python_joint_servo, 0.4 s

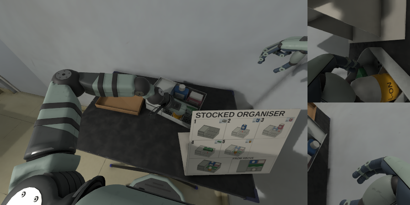R joints 161 43 23 83 18 -49 -77, 556 -292 1090, 24 8 -97, 61 77 21, 40, tips 12 13 105, 20 66 106, 6 65 105, -8 34 55. L joints 100 31 78 111 34 5 -122, 483 -34 827, 50 -11 -86, 20 98 -1, 81, tips 13 10 103, 20 -89 104, 5 -90 106, -8 -34 55. Torso joints 594. Base. Head 13 51. Camera 128 16 1321, 61 14 -78, 22 -97 0
right.servo_j([2.808, 0.753, 0.400, 1.442, 0.318, -0.850, -1.339])
right.gripper.move(0.040)
right.move_thumb(0.012, 0.013, 0.105)
right.move_index(0.020, 0.066, 0.106)
right.move_middle(0.006, 0.065, 0.105)
right.move_ring(-0.008, 0.034, 0.055)
left.servo_j([1.751, 0.535, 1.360, 1.930, 0.599, 0.086, -2.128])
left.gripper.move(0.081)
left.move_thumb(0.013, 0.010, 0.103)
left.move_index(0.020, -0.089, 0.104)
left.move_middle(0.005, -0.090, 0.106)
left.move_ring(-0.008, -0.034, 0.055)
torso.move(0.594)
base.move(0.000, 0.000, 0.000)
head.move(0.226, 0.895)

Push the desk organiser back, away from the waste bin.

right.servo_j([2.805, 0.760, 0.398, 1.454, 0.315, -0.838, -1.343])
right.gripper.move(0.041)
right.move_thumb(0.012, 0.012, 0.105)
left.servo_j([1.678, 0.629, 1.323, 2.061, 0.542, 0.109, -2.320])
left.move_thumb(0.013, 0.010, 0.104)
left.move_index(0.020, -0.089, 0.105)
left.move_ring(-0.008, -0.034, 0.056)
torso.move(0.599)
